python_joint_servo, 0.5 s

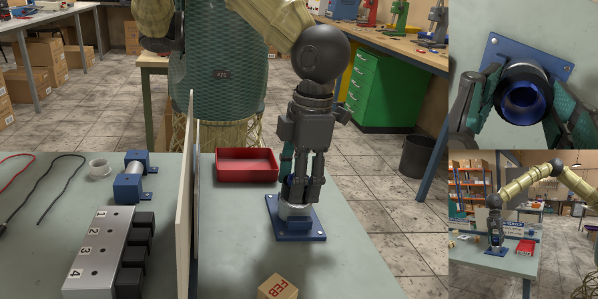R joints 128 -1 41 81 143 60 134, 801 118 939, 1 0 -100, 100 8 1, 56. Torso joints 545. Base. Camera 1298 -52 1270, -88 6 -46, 5 100 4
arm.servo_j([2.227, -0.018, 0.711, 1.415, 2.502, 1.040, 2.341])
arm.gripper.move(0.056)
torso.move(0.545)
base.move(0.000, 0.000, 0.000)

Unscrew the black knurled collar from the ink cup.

arm.servo_j([2.129, 0.073, 0.882, 1.412, 2.289, 1.142, 1.532])
arm.gripper.move(0.046)
torso.move(0.547)
